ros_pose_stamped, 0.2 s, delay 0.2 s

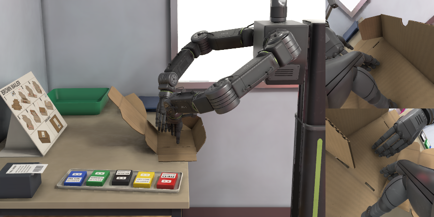R 514 -105 832, 17 -22 -96, 0 97 -22, 81, tips 13 -11 103, 18 90 104, 3 90 105, -10 89 103, -23 88 86. L 454 30 813, 1 -3 -100, -1 100 -3, 81, tips 12 9 103, 18 -89 104, 3 -90 105, -11 -90 102, -24 -88 86. Base. Camera 437 1910 1425, 4 -97 -25, -100 -4 -2
right_pose: {position: {x: 0.5135, y: -0.1054, z: 0.8323}, orientation: {x: -0.012, y: 0.990, z: -0.112, w: 0.083}}
right_gripper: {position: 0.0806}
right_thumb: {thumb_x: 0.0130, thumb_y: -0.0106, thumb_z: 0.1029}
right_index: {index_x: 0.0181, index_y: 0.0895, index_z: 0.1041}
right_middle: {middle_x: 0.0032, middle_y: 0.0897, middle_z: 0.1049}
right_ring: {ring_x: -0.0103, ring_y: 0.0888, ring_z: 0.1026}
right_little: {little_x: -0.0235, little_y: 0.0877, little_z: 0.0857}
left_pose: {position: {x: 0.4540, y: 0.0300, z: 0.8129}, orientation: {x: -0.004, y: 1.000, z: -0.014, w: 0.007}}
left_gripper: {position: 0.0806}
left_thumb: {thumb_x: 0.0124, thumb_y: 0.0089, thumb_z: 0.1025}
left_index: {index_x: 0.0178, index_y: -0.0887, index_z: 0.1040}
left_middle: {middle_x: 0.0031, middle_y: -0.0899, middle_z: 0.1052}
left_ring: {ring_x: -0.0109, ring_y: -0.0904, ring_z: 0.1018}
left_little: {little_x: -0.0240, little_y: -0.0882, little_z: 0.0856}
base: {forward: 0.0000, left: 0.0000, turn_left: 0.000}

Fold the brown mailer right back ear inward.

right_pose: {position: {x: 0.4895, y: -0.1235, z: 0.8637}, orientation: {x: -0.014, y: 0.995, z: -0.097, w: 0.012}}
right_thumb: {thumb_x: 0.0129, thumb_y: -0.0106, thumb_z: 0.1029}
right_index: {index_x: 0.0174, index_y: 0.0889, index_z: 0.1045}
right_middle: {middle_x: 0.0036, middle_y: 0.0897, middle_z: 0.1056}
right_ring: {ring_x: -0.0106, ring_y: 0.0900, ring_z: 0.1023}
right_little: {little_x: -0.0238, little_y: 0.0883, little_z: 0.0854}
left_pose: {position: {x: 0.4536, y: 0.0318, z: 0.7982}, orientation: {x: -0.008, y: 1.000, z: -0.003, w: 0.002}}
left_thumb: {thumb_x: 0.0165, thumb_y: 0.0057, thumb_z: 0.1036}
left_index: {index_x: 0.0179, index_y: -0.0895, index_z: 0.1045}
left_middle: {middle_x: -0.0004, middle_y: -0.0888, middle_z: 0.1071}
left_ring: {ring_x: -0.0116, ring_y: -0.0898, ring_z: 0.1023}
left_little: {little_x: -0.0239, little_y: -0.0882, little_z: 0.0857}
base: {forward: 0.0001, left: -0.0001, turn_left: -0.001}
